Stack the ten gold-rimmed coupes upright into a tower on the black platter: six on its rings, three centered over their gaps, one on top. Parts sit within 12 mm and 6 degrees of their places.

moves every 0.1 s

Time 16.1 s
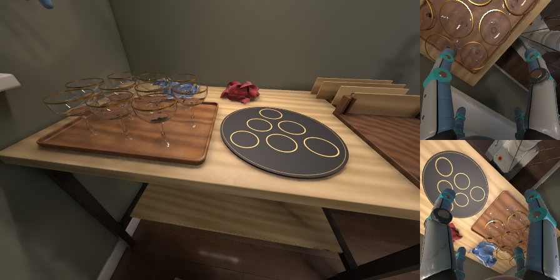C537 R516481314500600500403500525126t500427623i572500623m500572623r428500623e578438277 L429491318500600499597500476126t500573623i573500623m500427623r427500623e371450277 E514538

R500499499 L500499499
R500496499 L500497499
R500491499e500505504 L500491499e500497502
R500483499e500504506 L500483499e500492503
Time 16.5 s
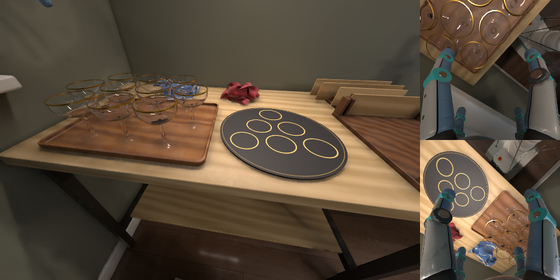C537 R516481314500600500403500525126t500427623i572500623m500572623r428500623e578440277 L429491318500600499597500476126t500573623i573500623m500427623r427500623e371450277 E514538

R500478499e498497505 L500478499e500488503
R500473499e497492503 L500473499e501486503
R499475499e497490502 L499475499e501486503
R499479499e498489502 L500478499e500485502
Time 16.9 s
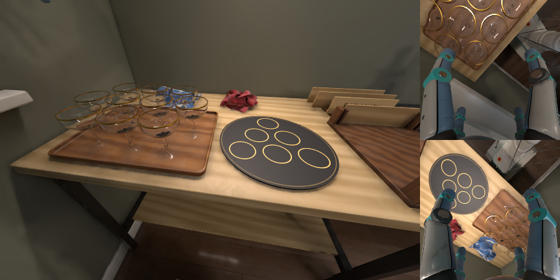C537 R516480314500600500403500525126t500427623i572500623m500572623r428500623e577447279 L429490318500600499597500476126t500573623i573500623m500427623r427500623e371454279 E514538

R500478500e498487502 L500479499e500484502
R500477499e498486501 L500477499e500483502
R500477499e498487501 L500477499e501483502
R500479499e498488501 L500479499e501484502
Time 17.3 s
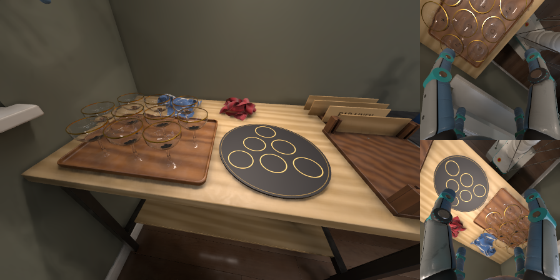C537 R516480314500600500403500525126t500427623i572500623m500572623r428500623e576450280 L429490318500600499597500476126t500573623i573500623m500427623r427500623e371456279 E514538

R500481499e498488501 L500480500e500486502
R500481499e498489501 L500481500e500486502
R499481499e498491502 L500482499e500487502
R499485499e499493502 L499485499e499487501
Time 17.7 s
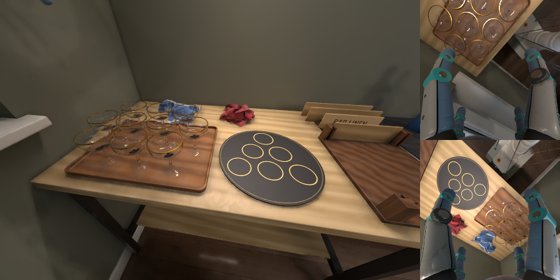C537 R516481314500600499403500525126t500427623i572500623m500572623r428500623e575454280 L429491318500600499597500476126t500573623i573500623m500427623r427500623e371459280 E514538

Re499499502 L499492499e499494500
R500498500
hold
R500497499501500500500
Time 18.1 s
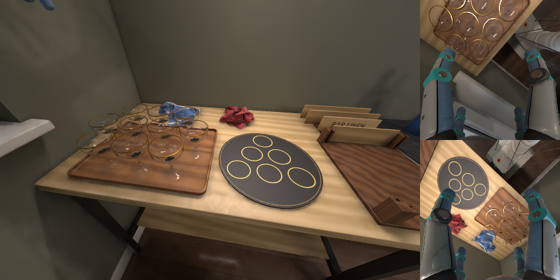C537 R516482314500600499403500525126t500427623i572500623m500572623r428500623e575456281 L429492318500600499597500476126t500573623i573500623m500427623r427500623e371459280 E514538

hold
hold
B500500495
L500499499 B500500483
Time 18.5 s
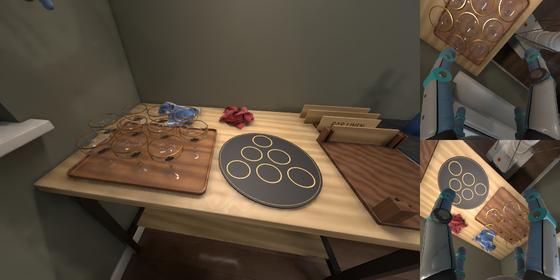C537 R516482314500600500403500525126t500427623i572500623m500572623r428500623e575456281 L429492318500600499597500476126t500573623i573500623m500427623r427500623e371459280 E514538

B500500467
R501498498 L501498499 B500499454
B500498444
R501499501 L501499501 B500496435
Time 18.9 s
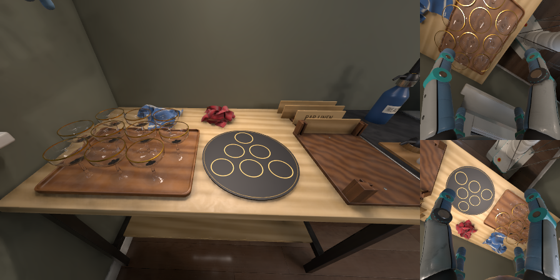C537 R516482314500600500403500525126t500427623i572500623m500572623r428500623e574456283 L429492318500600499597500476126t500573623i573500623m500427623r427500623e370459278 E514538

B500495429
R501499500 L501499500 B500493427
B500490428
B500488432
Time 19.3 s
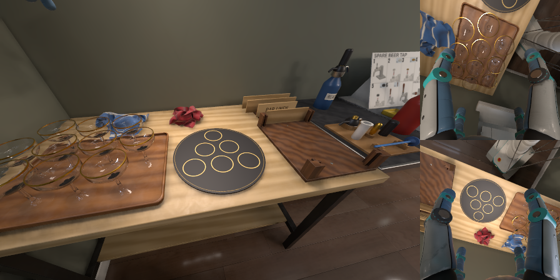C537 R517482314500600500403500525126t500427623i572500623m500572623r428500623e574456282 L430492319500600499597500476126t500573623i573500623m500427623r427500623e370460278 E514538

B501486437
B502484444
B502482457
B502480471
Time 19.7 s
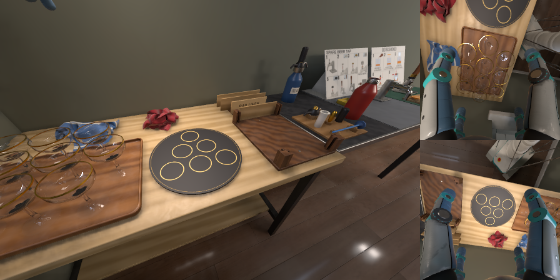C537 R517482314500600500403500525126t500427623i572500623m500572623r428500623e574456281 L430492319500600499597500476126t500573623i573500623m500427623r427500623e371460279 E514538

R498498498 B503479484
L499498497
hold
hold
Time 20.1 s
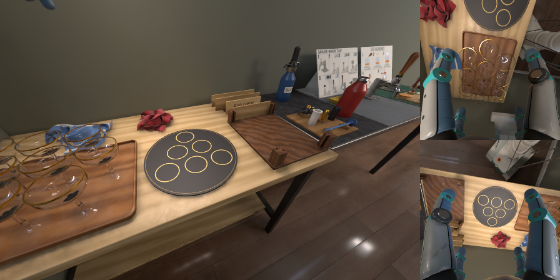C537 R516482314500600500403500525126t500427623i572500623m500572623r428500623e575456281 L430492318500600499597500476126t500573623i573500623m500427623r427500623e371459281 E514538

L499499498
hold
hold
hold
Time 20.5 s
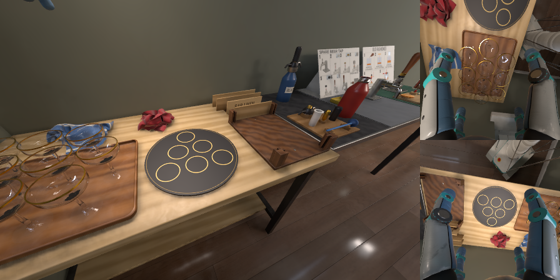C537 R516482314500600500403500525126t500427623i572500623m500572623r428500623e575455280 L430492318500600499597500476126t500573623i573500623m500427623r427500623e371459280 E514538

hold
hold
B500500500
E510495
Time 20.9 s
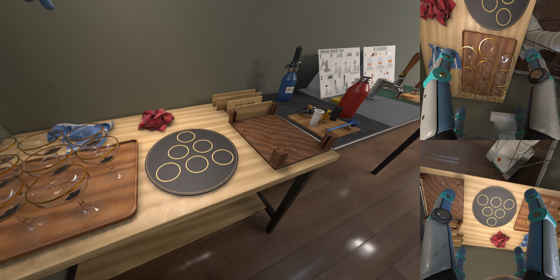C537 R517482314500600500403500526126t500427623i572500623m500572623r428500623e575455280 L430492318500600499597500476126t500573623i573500623m500427623r427500623e371459280 E514538

E535484
E566470
E589460
L500499500 E593457
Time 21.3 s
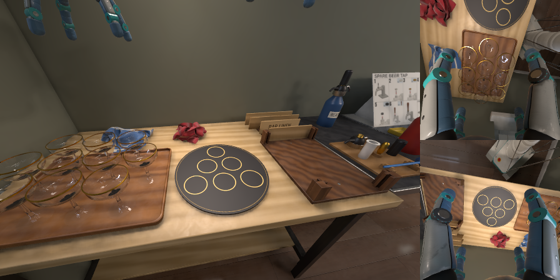C530 R539485307500600500414500551126t500427623i572500623m500572623r428500623e587458259 L457495334500600499587500451126t500573623i573500623m500427623r427500623e390462314 E530531

E576465
hold
hold
R500499499
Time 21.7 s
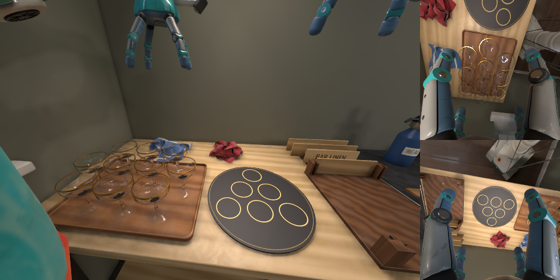C525 R555487298500600500426500567126t500427623i572500623m500572623r428500623e591460241 L479497342500600499575500434126t500573623i573500623m500427623r427500623e410464335 E542525

hold
hold
hold
hold
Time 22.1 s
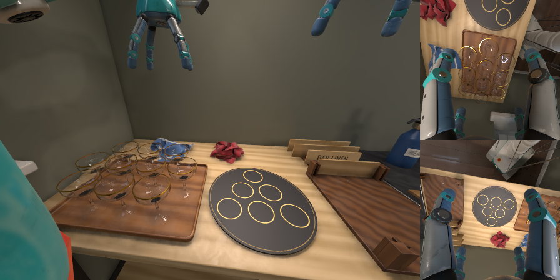C524 R555487298500600500426500568126t500427623i572500623m500572623r428500623e591460241 L480497342500600499575500434126t500573623i573500623m500427623r427500623e411464336 E542525

R503499491e509497494 L500509500500501500500t500493500i493500500m500507500r507500500e497499498
R507499482e518493487 L501520500500502500500t500488500i488500500m500512500r512500500e495498497
R511498472e526489479 L502531499500502500500t500489500i489500500m500511500r511500500e496504498
R513498465e530486472 L502539500500503500500t500491500i490500500m500510500r510500500
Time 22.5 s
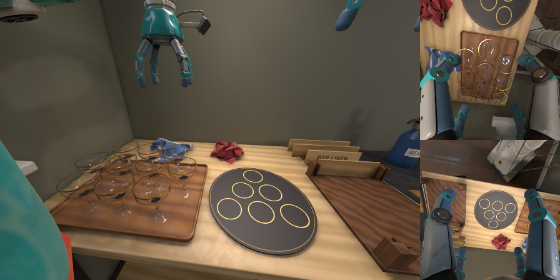C524 R558487291500600501426500567126t500427623i572500623m500572623r428500623e598458235 L480505342500600499573500432111t500562623i562500624m500438624r438500624e409465335 E542525

R514499460e531481466 L501544501500503500500t500494500i496500500m500504500r504500500
R515499458499500500500e528476462 L501545501501503500500t500498500i499500500m500501500r501500500
R515499457e526480460 L501547500501504499500t500503500i494500500m500506500r506500500
R515499458e523490463 L502547500500504499500t500503500i498500500m500502500r502500500
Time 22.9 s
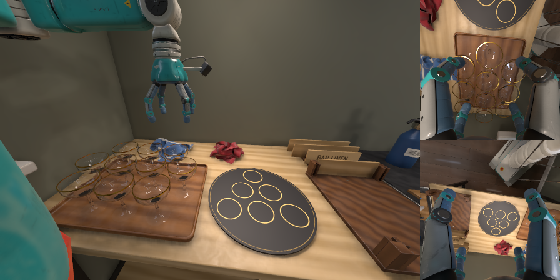C524 R566487271500600501426500568126t500427623i572500623m500572623r428500623e611449219 L481528343500600499569500428101t500559624i556500624m500444624r444500624e409472336 E542525

R515499459 L501546501500503500500t500500499i498500500m500502500r502500500e502526501
R516499459 L502546501501503500500t500493500i493500500m500507500r507500500e503528501
R516499460 L502546501501503500500t500498500i499500500m500501500r501500500
R514498462 L501544500500503500500t500499500i502500500m500498500r498500500
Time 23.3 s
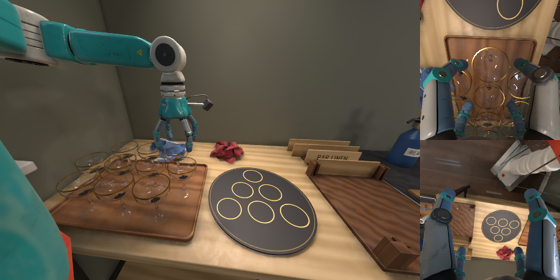C524 R573487254500600501426500568126t500427623i572500623m500572623r428500623e620449203 L482549343500600500565500424094t500556623i552500624m500448624r448500624e410483336 E542525

R511498470 L501538501500503500500
R508499479 L501529501
R504499489 L501516500501501499500
hold
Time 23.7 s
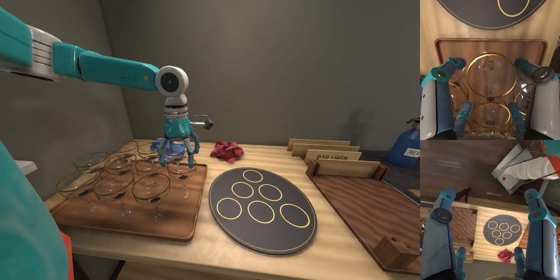C524 R576486247500600500426500567126t500427623i572500623m500572623r428500623e623449194 L483559343500600500563500423098t500556623i555500624m500445624r445500624e412491336 E542525

R499499499
hold
L499499500
hold
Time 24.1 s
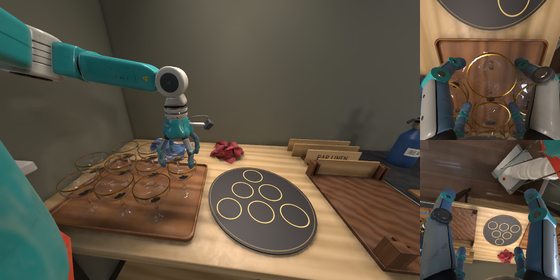C524 R576486247500600500426500567126t500427623i572500623m500572623r428500623e623449194 L483559343500600500563500423098t500556623i555500624m500445624r445500624e412491336 E542525

R499498499
hold
R499498499
hold
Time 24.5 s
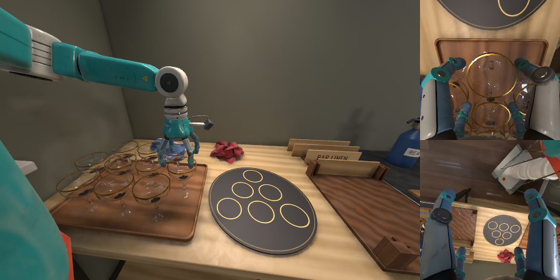C524 R575486247500600500426500567126t500427623i572500623m500572623r428500623e623449194 L483559343500600500564500423098t500556623i555500624m500445624r445500624e412491336 E542525

hold
L499504498
L499510497
L499513498
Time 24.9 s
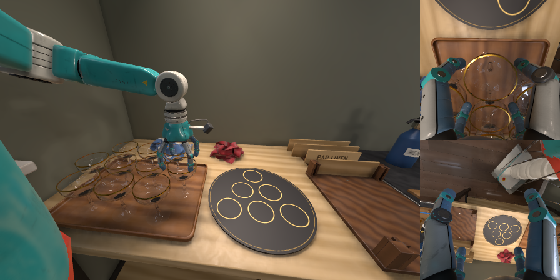C524 R575486247500600500426500567126t500427623i572500623m500572623r428500623e623449194 L482562343500600500564500423098t500556623i556500624m500445624r445500624e412492335 E542525

L500513499500500501500
L500512499
L500509500
L499504500
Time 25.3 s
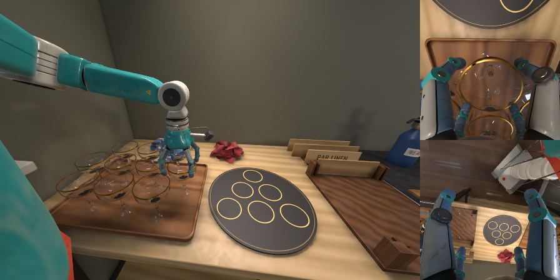C524 R575486247500600500426500567126t500427623i572500623m500572623r428500623e623449194 L482567343499600500564501423098t500556623i556500624m500445624r445500624e413495335 E542525

hold
hold
hold
hold
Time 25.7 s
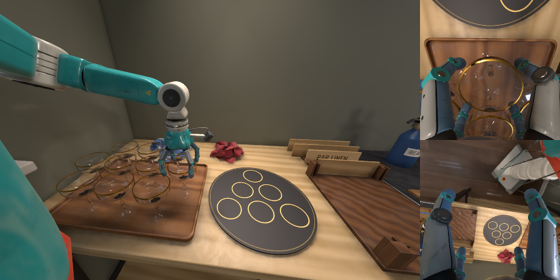C524 R575486247500600500426500567126t500427623i572500623m500572623r428500623e623449194 L482568343499600500564500423098t500556623i556500624m500445624r445500624e413495335 E542525

hold
L500497499
hold
hold
